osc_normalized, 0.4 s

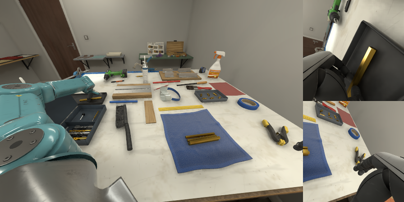R 457 -123 186, 0 0 -100, 100 0 0, 96, tips 15 -12 123, 21 106 124, 4 106 125. L 265 831 3, -34 26 -90, -55 -83 -3, 2, tips 18 -35 106, 18 -59 108, 7 -43 64. Base. Head 44 35. Camera 139 61 439, 59 57 -58, 69 -72 0

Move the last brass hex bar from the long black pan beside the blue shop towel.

[0.000, 0.000, 0.000, 0.000, 0.000, 0.000, -1.00, 0.000, 0.000, 0.000, 0.000, 0.000, 0.000, 0.000, 0.000, 0.000, 0.058, -0.047, 0.311, -0.006, -0.002, 0.000, 1.00, -0.004, 0.030, 0.014, -0.001, -0.018, 0.010, 0.000, -0.011, -0.009, 0.000, 0.000, 0.000, 0.000, 0.000]
